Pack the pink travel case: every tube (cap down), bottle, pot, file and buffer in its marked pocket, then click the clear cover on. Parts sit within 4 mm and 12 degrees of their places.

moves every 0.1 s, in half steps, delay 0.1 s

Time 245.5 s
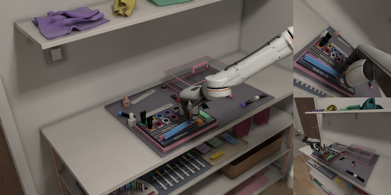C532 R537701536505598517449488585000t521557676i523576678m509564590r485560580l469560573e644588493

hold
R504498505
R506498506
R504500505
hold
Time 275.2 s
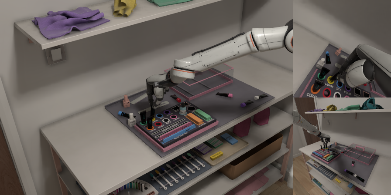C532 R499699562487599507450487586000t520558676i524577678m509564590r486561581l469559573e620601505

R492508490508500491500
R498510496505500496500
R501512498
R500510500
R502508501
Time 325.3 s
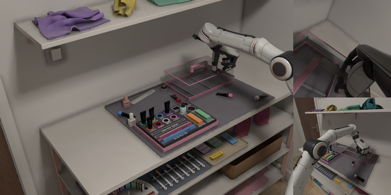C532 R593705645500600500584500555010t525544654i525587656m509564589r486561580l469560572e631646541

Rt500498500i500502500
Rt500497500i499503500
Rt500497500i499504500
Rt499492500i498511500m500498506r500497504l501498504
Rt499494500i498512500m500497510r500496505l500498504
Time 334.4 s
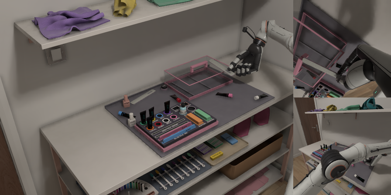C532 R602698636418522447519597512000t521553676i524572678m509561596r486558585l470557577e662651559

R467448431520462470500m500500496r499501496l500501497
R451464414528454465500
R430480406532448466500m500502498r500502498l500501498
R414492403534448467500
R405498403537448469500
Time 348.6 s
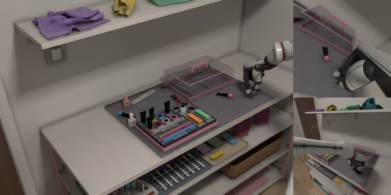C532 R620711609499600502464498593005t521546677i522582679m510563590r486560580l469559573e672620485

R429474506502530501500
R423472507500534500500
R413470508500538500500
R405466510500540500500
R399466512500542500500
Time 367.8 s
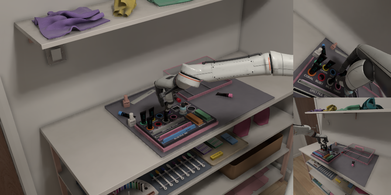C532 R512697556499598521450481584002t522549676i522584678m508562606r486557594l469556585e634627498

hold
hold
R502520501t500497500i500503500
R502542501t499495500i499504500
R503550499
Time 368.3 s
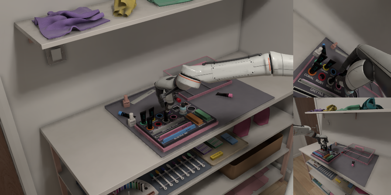C532 R512700556499598521450482585004t522548676i522585678m508562606r486557594l469556585e634627498

R503540499t500498500
R503522499i500502500
hold
hold
R502498501
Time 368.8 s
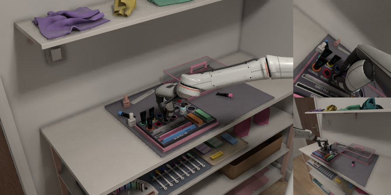C532 R512707556499598521450481584009t521545676i522587678m508562606r486557594l469556585e633628498

hold
hold
Rt500504500i500495500
hold
Rt500504500i500495500
Rt500504500i501495500
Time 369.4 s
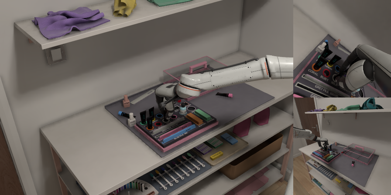C532 R512707556499598521450481584004t521547676i522584678m508562606r486557594l469556585e633628498

Ri501495500
Rt500504500i501495500
Rt500499500i500499500
Rt500505499i500494498m500500498r500500499l501500499
Rt501510497i502489496m501499495r500500496l501500496
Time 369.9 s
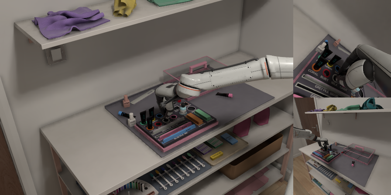C532 R512707556499598521450481584000t522551677i523579679m508562606r486557594l469556585e633628498

Rt501515495i502486494
Ri502487495m500500495r500500496l501501496
Rt501515495i502486495m500500495r500500496l501501496
Rr500500496
Rt501514496m500500496r499501496l500501497
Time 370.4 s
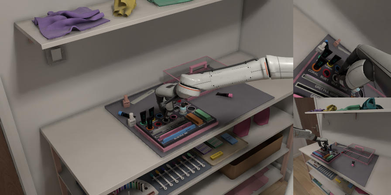C532 R512707556499598521450481584000t522552676i523577678m509562599r486557588l470557579e633628498

Rm500500496r499501496l500501497
Rt500507498i501493498m500500499r500500499l500500499
Rt500500499i500501500m500500502r501499502l501499502
Rt500499500
Rt500499500i500501500r500500502
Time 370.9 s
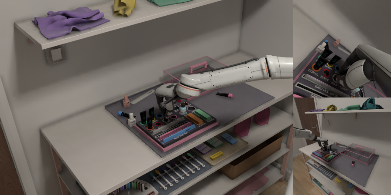C532 R512707556499598521450481584000t522551676i523578678m509561595r487557585l470557577e633628498

Rt500498500i500502500
Rt500497500i499503500
Rt500495500i499508500m500500503r499500502l500499502
Ri499507500r499501504
Rt500499500m500500503r499501505l500499503
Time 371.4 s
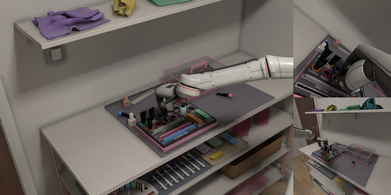C532 R512707556499598521450481584003t522547676i523582678m509562598r487556587l470556579e633628498

Rm500500503r500500503
Rm500500503r500500503l500500503
Rm499500503
R503484499m499500503l500500502
R503462499r500500501
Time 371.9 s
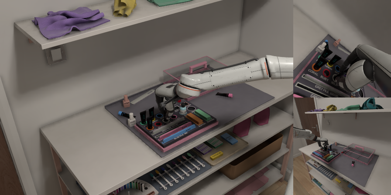C532 R512707556499598521450481584007t522546676i522587678m509562603r486557593l469555583e633628498

R503448499l501500501
R503452502m500500501
R503466502
R502482501
hold
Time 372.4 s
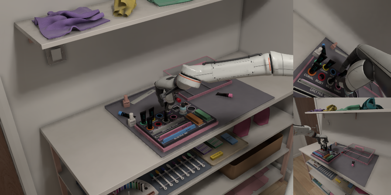C532 R512697556499598521450481584007t522546676i522587678m509562605r486557594l470555585e634627498

R503500499
hold
R518498509t500493500i500506500
R547498523500502500500t500488500i500512500
R577498539497506501500t500489500
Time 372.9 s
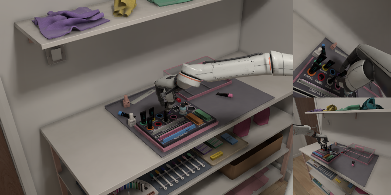C532 R513697557499598521450481584009t522545676i522588678m509562606r486557594l470555585e635627498

R597500552497508501500
R609500556497510501500
R610502557498510499500i499501500
R611502560498514499500
R608504561498522499500
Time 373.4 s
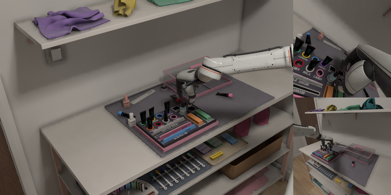C532 R538698570499598519456483588025t521534676i522599678m509562606r486557594l470555585e653621497

R607508562496530500500
R603512565494540499500
R604516568493548500500
R600518567493552500500
R602520571493556500500
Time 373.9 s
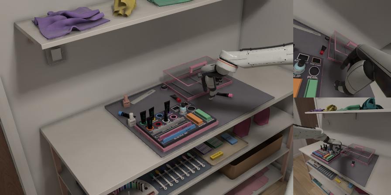C532 R567701587502599513485487598025t521534676i522599678m509562606r486557594l470555585e662620495

R600520570492556502500
R602518571493556503500
R600518567495556504500
R587518557496548502500
R565512544497536501500
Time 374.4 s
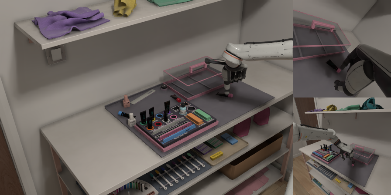C532 R595706605501600504536496593025t521534676i522599678m509562606r486557594l470555585e659620500

R540506527498522499500
R516502512501510498500
hold
hold
hold
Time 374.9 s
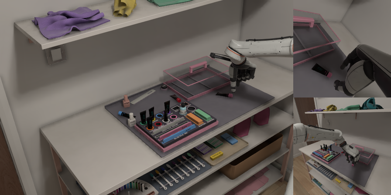C532 R604708611500600502552498585025t521534676i522599678m509562606r486557594l470555585e658621504

hold
hold
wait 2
R480516514500504500500
R461534526500506500500
R461548526
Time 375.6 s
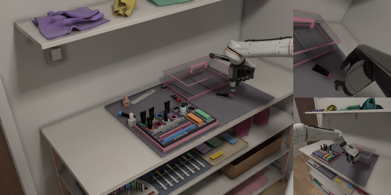C532 R603709612501600503553497584025t521534676i522599678m509562606r486557594l470555585e656622506

R474550517500502500500
R488546509
R496536502
R501518498
hold
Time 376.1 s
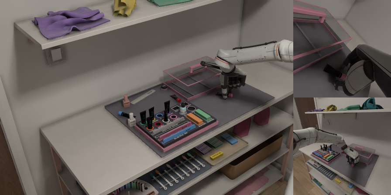C532 R596722617502600502555498583025t521534676i522599678m509562606r486557594l470555585e648625514

R501504498t500499501
hold
Rt500501501i500497500
Rt500504500i500495500
Rt500505500
R503504499t500505500i499495500
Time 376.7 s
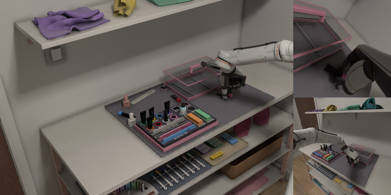C532 R596722617501600502555498583022t521536677i522596678m509562606r486557594l470555585e648625514

Rt500506500i499495500
Rt500506500i500495500
Rt500507500i500494500
Rt500507500i500494500
Rt500508499i500494500
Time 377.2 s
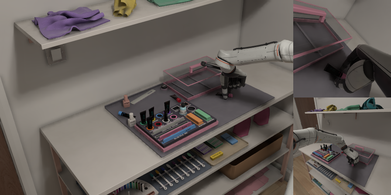C532 R596721617501600502555498583013t521541678i522589679m509562606r486557594l470555585e648625514

Rt500508499i501494500
Rt500507499i501494500
Rt501505499i501495499
Rt501512497i502488496m500500496r500501497l500501497
Rt502519494i503482493m500499495r500500496l501500496
